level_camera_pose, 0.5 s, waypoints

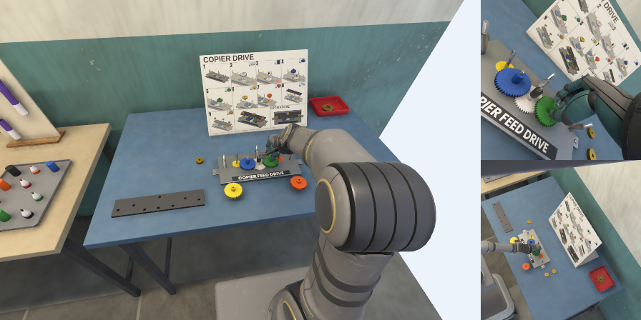R 107 520 512, -2 100 8, -12 -8 99, 10, tips 13 26 104, 20 50 105, 5 47 105. Base. Head -9 47. Camera 573, 0 73 69, 100 0 0
R527630378498600508488492599010t500500500i500500500m500500500 B500500500 E500500

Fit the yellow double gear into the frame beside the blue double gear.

R523619374498600508488492599032t500491500i500511500m500514500
